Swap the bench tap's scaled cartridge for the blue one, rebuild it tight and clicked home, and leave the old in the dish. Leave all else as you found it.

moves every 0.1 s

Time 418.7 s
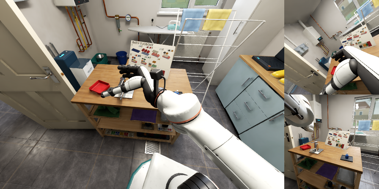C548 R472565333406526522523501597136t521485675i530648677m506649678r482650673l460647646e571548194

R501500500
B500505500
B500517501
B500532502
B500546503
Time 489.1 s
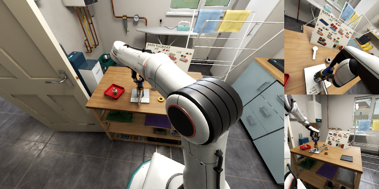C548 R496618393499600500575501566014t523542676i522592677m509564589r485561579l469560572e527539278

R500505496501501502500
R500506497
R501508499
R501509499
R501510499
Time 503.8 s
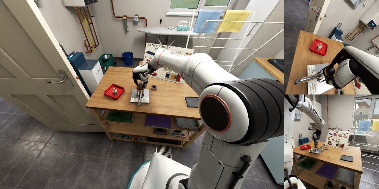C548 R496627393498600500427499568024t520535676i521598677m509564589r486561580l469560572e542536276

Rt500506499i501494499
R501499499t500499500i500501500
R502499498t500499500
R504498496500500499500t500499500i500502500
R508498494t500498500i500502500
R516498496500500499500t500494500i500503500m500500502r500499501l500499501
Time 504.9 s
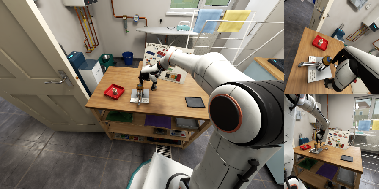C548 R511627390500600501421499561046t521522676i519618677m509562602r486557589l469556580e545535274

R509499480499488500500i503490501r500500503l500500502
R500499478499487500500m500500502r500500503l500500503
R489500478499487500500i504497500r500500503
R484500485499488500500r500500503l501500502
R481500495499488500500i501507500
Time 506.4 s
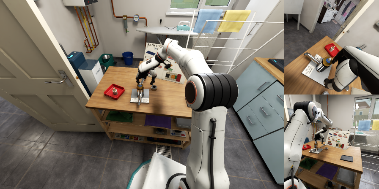C548 R508627399500600501400500504047t521522676i518619678m509562605r486557594l470556584e545549299

R521499495500489500500i502491500
R516499487499489500500i503491500
R509499480499489500500i503492500
R499500477499488500500i503499500
R492500480499488500500i502503500
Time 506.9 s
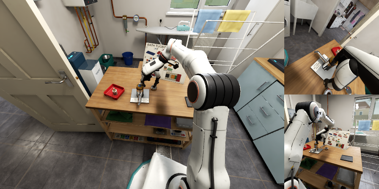C548 R513627393499600501401499485039t521522677i522603677m509562605r486557594l470556584e547550300

R485500485499488499500i501506501
R479499490499489500500i500510501
R476499496499493500500i499513501
R476499503i497515501
R477499510500500500500i497514501
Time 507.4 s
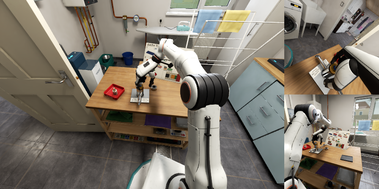C548 R503627390500600500404500471045t521522677i524616678m509562605r486557594l470556584e543552302

R481500514i497506500
R489500509i497501500
Ri499495500
Ri500493500
R500498498
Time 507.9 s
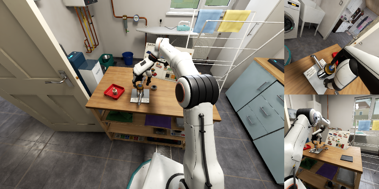C548 R499627394500600500404500472044t521522677i521614678m509562605r486557594l470556584e541556306

hold
Ri500497500
R502499504
R504499514i500497499
R509499519
R514500519i500494499
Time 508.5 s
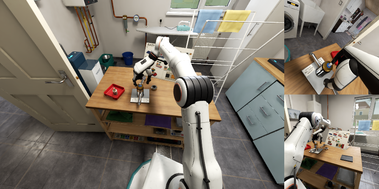C548 R501627398500600500404500472045t521522677i521615678m509562605r486557594l470556584e541561310

R519500513i501493500
R523500506i502491500
R523499497i503491500
R521499489
R516499481
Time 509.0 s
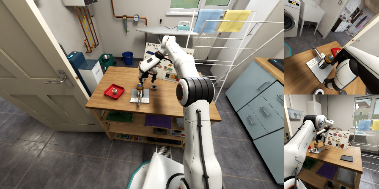C548 R511627401500600500404500473040t521522677i521605677m509562605r486557594l470556584e545562311

R509499476i502502501
R500499476i501504501
R492500478i500506501
R485499481i499508500
R480499487i498512501
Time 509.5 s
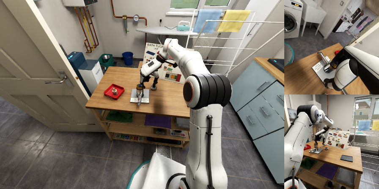C548 R511628391500600500404500472037t521522677i524600677m509562605r486557594l470556584e545552302

R477499495i497515501
R476499504i496516501
R479499513i496514500
R487499518i497503499
R495499519i498499499
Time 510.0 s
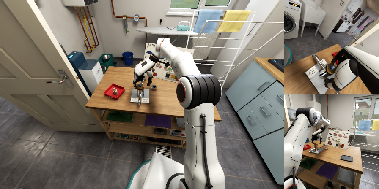C548 R501627394500600499404500472047t521522677i521619678m509562605r486557594l470556584e541556306

R502499519i500495500
R509499517i501493500
R515499514i502492501
R520499508i502491500
R523500500i502490500
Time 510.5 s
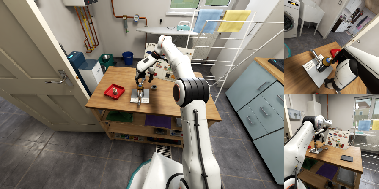C548 R506627402500600500404499472046t521522677i519617678m509562605r486557594l470556584e543565313

R524500491i503490500
R521499484
R517500481500498500500
R515499486i501501500
R510499484i500503500
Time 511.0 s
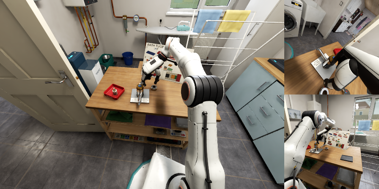C548 R516628397499600501404499472041t521522677i522607678m509562605r486557594l470556584e547558308

R500499474i499504500
R486498468
R474498473
R467499486i500501500
R464499499
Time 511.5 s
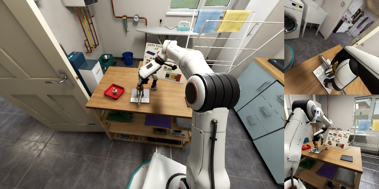C548 R509628386500600501404500472043t521522677i521610678m509562605r486557594l470556584e544548298

R468500511
R476504518
R486505517
R495502508
hold
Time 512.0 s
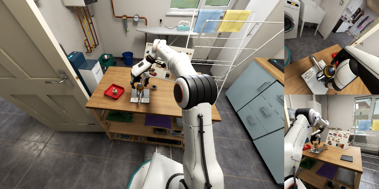C548 R496629393500600500404500472043t521522677i521611678m509562605r486557594l470556584e539555305

hold
R501499499t500501500i500498500
R501499499500500500500
hold
R500499499
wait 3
R501499498t500506500i500494500
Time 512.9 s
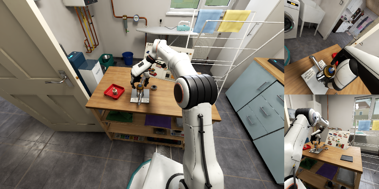C548 R496629393500600500404500472041t521523677i521609678m509562605r486557594l470556584e540555305

Ri500495500
Rt500506500i500495500
Rt500506500i500495500
Rt500505500i500495500
Rt500505500i500495500
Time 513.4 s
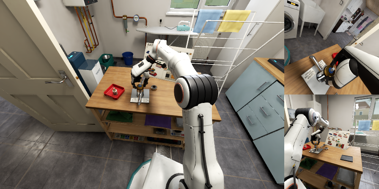C548 R496629393500600500404500472028t521532677i522601678m509562605r486557594l470556584e540555305

Rt500501500i499495500
Ri499495500
Rt501508498i501493498r500500499
Rt502523495i503481495m500500496r500500496l500500497
Rt503535490i505470490l501500496
Rt503537489i504467490m500500495r500500496l501501496
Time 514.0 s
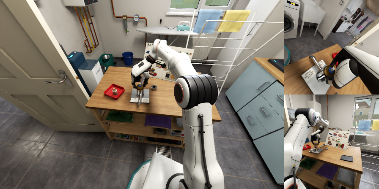C548 R496629393500600500404500472024t522534677i522598678m509562602r486557590l470556582e540555305

Ri504467489m500500495r500500496l501501496
Rr500500496
Rm500500496r500501496l500501497
Rm500500496r499501496l500501497
hold
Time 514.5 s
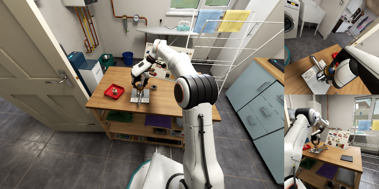C548 R496629393500600500404500472024t521535677i521597678m509562594r486558584l470558576e540555305

Rm500500496r499501496l500501497
R500499499500506500500m500500496l500501497
R500499499500516500500
R501499498501527499500m500502498r500502498
R501499498501537499500
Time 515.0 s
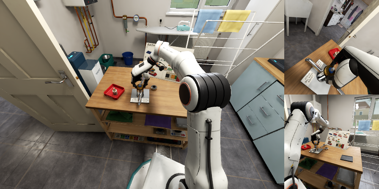C548 R496629393501600499400501501024t521535677i521597677m509563590r486559580l469559573e541549299

R500499498501541500500
R501499498502541500500
R501500498502538500500
R501500498502535499500
R501500498502532499500
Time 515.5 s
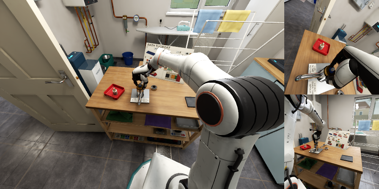C548 R496629393500600499425500566025t520535677i521597677m509564589r486560580l469559573e541537279

R500500498502529499500
R501500498501525499500
R501501498500523498500
R501501499500522498500
R502501499501522498500
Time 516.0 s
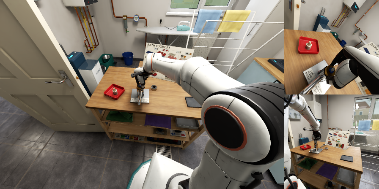C548 R496629393499600500462500593025t519535676i521597677m509564589r486560580l469559573e540533270

R502501498501522498500
R501501498500522498500
R502501499500522499500
R502501499500523499500t508535489r500501499
R502500499500526498500
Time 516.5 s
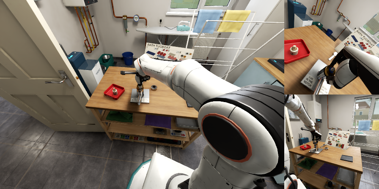C548 R496629393499600500503500600024t517536676i521597678m509564589r486560579l469559572e538533268

R502500499500529498500
R502500499500530498500
R501500499500529498500
R501500499500522498500t511535490
R501499499500515498500t514535490
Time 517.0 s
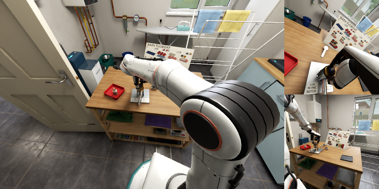C548 R496629393500600501547499588023t514536676i522597678m509564589r486561579l469559572e532535272

R501499499500496500500
R498499500500491501500
hold
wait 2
Rt507523494i503479494
R497500501t502505499i501495499
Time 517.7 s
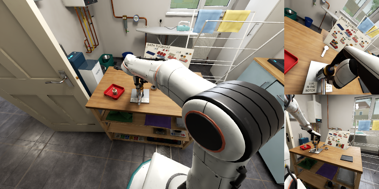C548 R496629393499600501543500590023t518536676i521597677m509564589r486561579l469559572e532535272

Rt500499500i500501500
R498499500t501499500i500501500
Rt501499500i500501500
Rt501498500i500501500
Rt502492500i501506500m500499504r500499502l500499502
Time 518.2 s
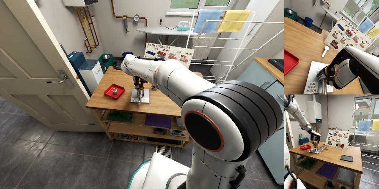C548 R496629393499600501543500590028t517533676i520601678m509564589r486561579l469559572e532535272

Rt503487500i501513500m500498509r500495505l501496504
Rt503491500i501510500m500497511r500497509l501497508
Rt502496500i500504500m500499510r500499506l501499505
Rt501504500m500500508r500501509l501500508
R501498499t501508500i500493500
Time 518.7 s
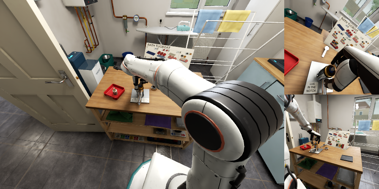C548 R496629393499600501542500591042t521523676i521611678m509562604r486557589l470556581e532535272

R500498499t500506500i500495500
R500498499500500499500t500505500i500496500
Rt500504500i500496500
Ri500496500
Rt500504500i500496500
